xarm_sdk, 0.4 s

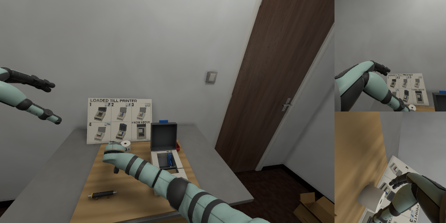R 737 -167 885, 48 -69 -55, 82 58 -1, 74, tips 13 -4 105, 18 82 106, 3 82 106. L 477 9 1265, 37 -70 -61, -91 -13 -40, 81, tips 13 10 103, 18 -89 104, 3 -89 105. Base. Camera 164 -51 1367, 74 -53 -41, -54 -84 9
right.set_servo_cartesian([737.2, -167.3, 885.5, -179.4, 56.9, 125.7])
right.set_gripper_position(777)
right.move_thumb(12.7, -4.0, 104.7)
right.move_index(17.9, 82.2, 105.7)
right.move_middle(3.0, 82.3, 105.5)
left.set_servo_cartesian([476.6, 8.9, 1265.4, -147.0, -43.0, -105.9])
left.set_gripper_position(850)
left.move_thumb(12.7, 10.2, 103.3)
left.move_index(17.8, -89.0, 104.3)
left.move_middle(3.4, -89.5, 105.3)
base.move(0.0, 0.0, 0.0)

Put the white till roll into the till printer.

right.set_servo_cartesian([745.7, -157.7, 870.9, -180.3, 59.8, 122.8])
right.set_gripper_position(774)
right.move_thumb(12.7, -4.0, 104.8)
right.move_index(17.8, 81.5, 105.7)
right.move_middle(3.0, 81.7, 105.5)
left.set_servo_cartesian([476.1, 9.0, 1265.6, -147.0, -43.0, -106.0])
base.move(-0.1, -0.1, 0.0)
